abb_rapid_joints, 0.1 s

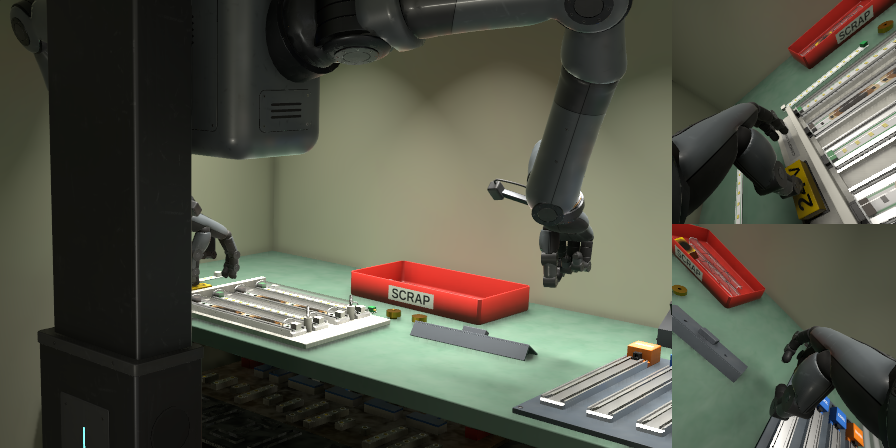R joints 75 92 -125 119 0 -21 101, 483 -317 991, -1 0 -100, 98 18 -1, 19, tips 17 22 107, 26 71 109, 6 44 74, -13 40 67. L joints 27 96 -92 113 -40 -25 135, 384 365 914, 5 -1 -100, -100 1 -5, 68, tips 15 -3 123, 27 -88 125, 6 -88 125, -13 -40 67. Torso joints 827. Base. Camera -890 -1034 1331, 75 64 -16, 65 -76 2
T_ROB_R: MoveAbsJ [75.2,92.3,-124.6,118.6,0.3,-20.9,101.2], vmax, fine, tool0;
T_ROB_R: g_MoveTo 19.4;
T_ROB_R: Set_thumb [17.4,21.6,107.3];
T_ROB_R: Set_index [26.2,71.5,108.8];
T_ROB_R: Set_middle [5.6,43.6,74.4];
T_ROB_R: Set_ring [-13.1,39.9,66.6];
T_ROB_L: MoveAbsJ [26.5,96.0,-91.8,112.9,-40.2,-24.7,135.0], vmax, fine, tool0;
T_ROB_L: g_MoveTo 68.4;
T_ROB_L: Set_thumb [14.7,-3.3,122.7];
T_ROB_L: Set_index [27.3,-88.1,124.8];
T_ROB_L: Set_middle [5.6,-88.4,124.9];
T_ROB_L: Set_ring [-13.1,-40.1,66.6];
Set_torso [826.8];
Set_base [0.0,0.0,0.0];

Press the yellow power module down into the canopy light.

T_ROB_R: MoveAbsJ [76.4,92.1,-125.2,119.0,1.8,-21.5,100.1], vmax, fine, tool0;
T_ROB_R: Set_thumb [17.3,21.5,107.3];
T_ROB_R: Set_index [26.5,71.8,109.0];
T_ROB_R: Set_middle [5.6,43.4,73.8];
T_ROB_R: Set_ring [-13.2,40.1,66.4];
T_ROB_L: MoveAbsJ [24.0,94.5,-90.6,110.8,-45.9,-26.6,139.7], vmax, fine, tool0;
T_ROB_L: g_MoveTo 64.6;
T_ROB_L: Set_thumb [17.7,-7.3,124.7];
T_ROB_L: Set_index [27.4,-87.6,124.8];
T_ROB_L: Set_middle [5.6,-88.2,124.9];
T_ROB_L: Set_ring [-13.2,-40.0,66.7];
Set_torso [824.7];
Set_base [0.1,0.0,0.0];
